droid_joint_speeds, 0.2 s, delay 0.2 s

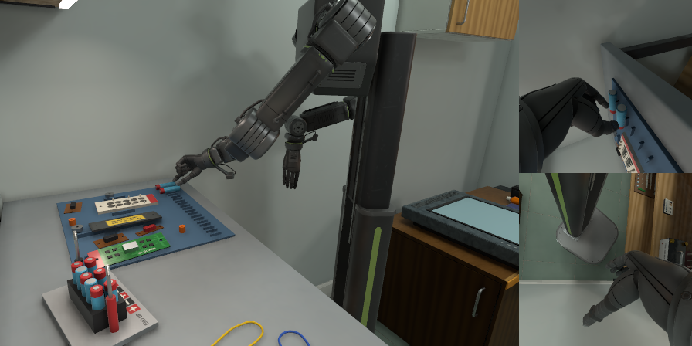R joints -58 10 -3 132 3 -72 -74, 87 -250 864, -5 -60 -80, 10 79 -60, 81, tips 13 -10 103, 18 89 104, 3 90 105, -11 90 102, -24 88 86. L joints 39 6 -94 76 -27 -63 29, 494 -69 900, 71 41 -57, -50 87 0, 16, tips 13 -20 105, 13 -59 106, 6 -36 62, -8 -34 55, -18 -32 50. Torso joints 901. Base. Camera 298 1018 1285, -6 -95 -31, -100 5 3

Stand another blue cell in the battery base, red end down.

[0.00, 0.00, 0.00, 0.00, 0.00, 0.00, 0.00, 0.00, 0.000, 0.000, 0.000, 0.000, 0.000, 0.000, 0.000, 0.000, 0.000, 0.000, 0.000, 0.000, 0.000, 0.000, 0.000, -0.01, -0.01, 0.00, -0.02, -0.02, 0.01, 0.01, 0.80, 0.000, 0.000, 0.000, 0.000, 0.000, 0.000, 0.000, 0.000, 0.000, 0.000, 0.000, 0.000, 0.000, 0.000, 0.000, 0.000, 0.000, 0.000, 0.00]
